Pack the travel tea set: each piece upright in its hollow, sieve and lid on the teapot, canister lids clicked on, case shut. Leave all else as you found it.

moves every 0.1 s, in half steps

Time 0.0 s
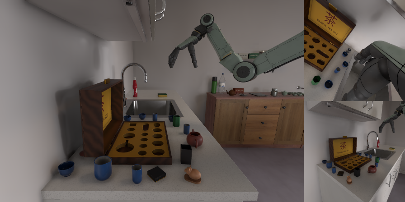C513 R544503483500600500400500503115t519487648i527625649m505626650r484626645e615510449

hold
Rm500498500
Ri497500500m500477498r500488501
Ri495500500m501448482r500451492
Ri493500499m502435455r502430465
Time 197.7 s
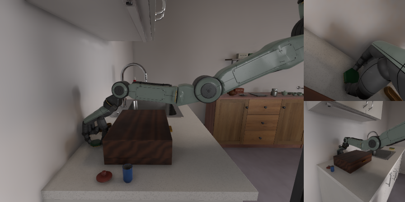C513 R436584412500600500400500507021t519528648i520584650m508552585r486549575e551525404

Rm500500496r500500497
Rm500500496r500501497
R500498500
R500482500m500500496r500501497
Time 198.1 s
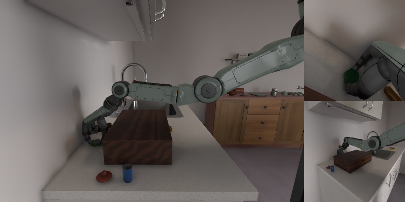C513 R436584412500600500400500506021t519528648i520584650m508552580r486550571e551525404

R500458500
R500430500m500501497r500501497
R500408500
R503394508
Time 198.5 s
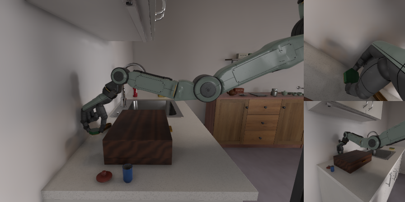C513 R436567412499600500400499507021t519528648i520584650m508553577r486551568e551524404

R510396519m500502499r500501499
R524418546
R536442573
R546470592500498498500
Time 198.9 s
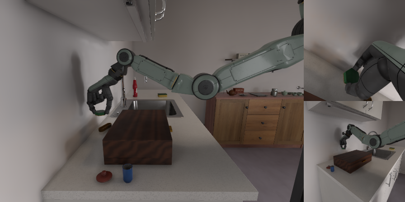C513 R441551424499600500400499506022t519528648i520584650m508554576r486552568e551523409

R549492600
R551502600498498498500
R549500600
R551500600
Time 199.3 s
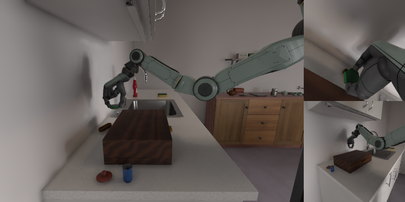C513 R452551446500600499400500505022t519528648i520584650m508554576r486552568e557527421

R551500598500498498500
R551500598
R549502598
R548516594500498500500
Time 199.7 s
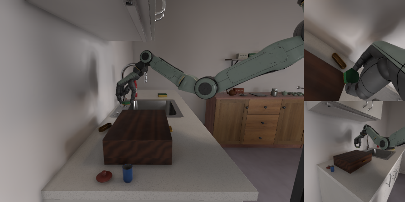C513 R464551468500600499400500504022t519528648i520584650m508554576r486552568e562528433

R544534587
R532564564
R519590536
R507602513
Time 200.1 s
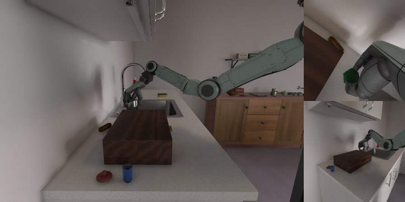C513 R470567480500600499400500503022t519528648i520584650m508554576r486552568e569531439

R502594504
R500572500
R500546498
R500522498
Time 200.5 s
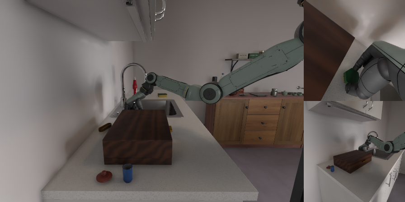C513 R470581480500600499400500503022t519528648i520584650m508554576r486552568e571535438

R500506498500500500500
hold
R500498500
hold
R502506502
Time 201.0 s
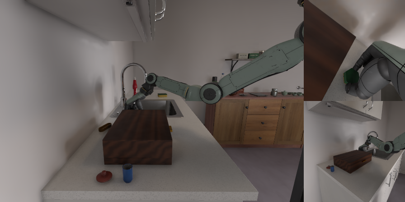C513 R470581480500600499400500503022t519528648i520584650m508554576r486552568e571535438

R500510502
R500510500498500502500
R500508500
hold
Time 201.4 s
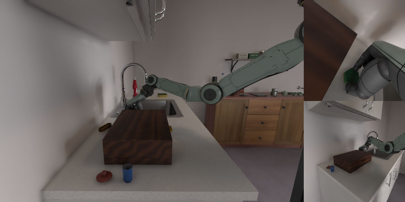C513 R470584480499600498400499503022t519528648i520584650m508554576r486552568e572535438

R500502500
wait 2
Rt501514497i502486497
Rt500505499i500495499
Rt500499500i500501500
hold
Rt500499500i500501500
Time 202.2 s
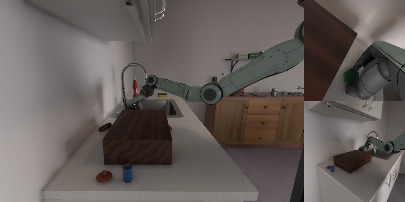C513 R470584480499600498400499503025t519526649i519586650m508554576r486552568e572535438

hold
Rt500497500i500503500
Rt500493500i500507500m500499504r500499503
Rt500493500m500498508r500499506
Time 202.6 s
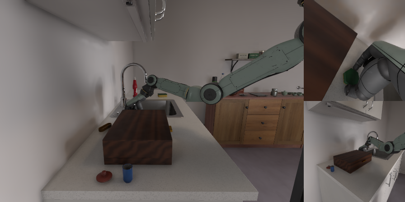C513 R470584480499600498400499503031t519522649i519591650m508554578r486551569e572535438

Ri500503500m500498509r500499506
Rt500499500m500499508r500499507
Rm500500506r500499506
R500498500r500498505
